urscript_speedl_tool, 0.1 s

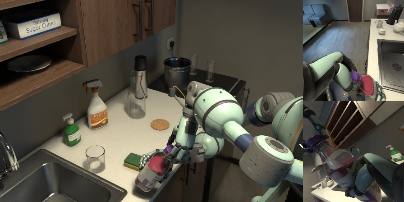R 4 761 788, -53 26 -81, -80 -46 38, 65, tips 14 5 124, 21 85 125, 4 86 125, -12 86 122. L 63 631 754, -39 88 27, 0 -29 96, 31, tips 16 -21 124, 23 -65 125, 6 -69 125, -11 -43 56. Camera 899, 0 51 86, 100 0 0

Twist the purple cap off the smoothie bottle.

speedl(in_tool([0.000, 0.000, 0.000, 0.00, 0.00, 0.00]), a=5) # right
rq_move(122) # right
set_thumb([0.000, 0.000, 0.000]) # right
set_index([0.000, 0.000, 0.000]) # right
set_middle([0.000, 0.000, 0.000]) # right
set_ring([0.000, 0.000, 0.000]) # right
speedl(in_tool([-0.006, 0.001, -0.001, -0.01, -0.01, -0.26]), a=5) # left
rq_move(212) # left
set_thumb([0.000, 0.000, 0.000]) # left
set_index([0.000, 0.000, 0.000]) # left
set_middle([0.000, 0.000, 0.000]) # left
set_ring([0.000, 0.000, 0.000]) # left
